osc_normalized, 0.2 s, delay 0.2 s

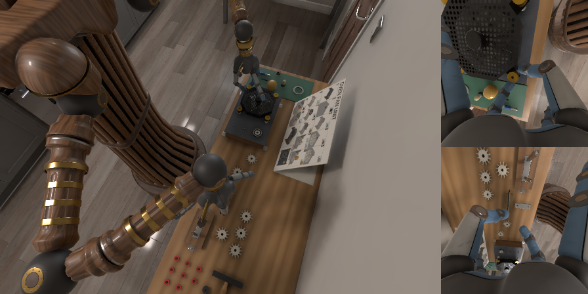R 494 -379 1137, 0 0 -100, -67 75 0, 40, tips 0 -30 179, 144 0 159, 0 30 179, -146 0 157. L 521 239 982, 20 -24 -95, -78 -63 0, 27, tips 0 24 179, 146 0 158, -10 -22 177, -145 0 159. Base. Camera 563 -539 1938, -10 39 -91, 98 22 -2

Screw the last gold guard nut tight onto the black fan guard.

[0.000, -0.002, -0.001, 0.000, 0.000, 0.000, 0.59, 0.000, 0.000, 0.000, 0.000, 0.000, 0.000, 0.000, 0.000, 0.000, 0.000, 0.000, 0.000, -0.009, 0.011, -0.002, -0.051, -0.043, 0.134, 0.69, 0.000, 0.000, 0.000, 0.000, 0.000, 0.000, -0.038, 0.004, -0.004, 0.000, 0.000, 0.000, 0.000, 0.000, 0.000]
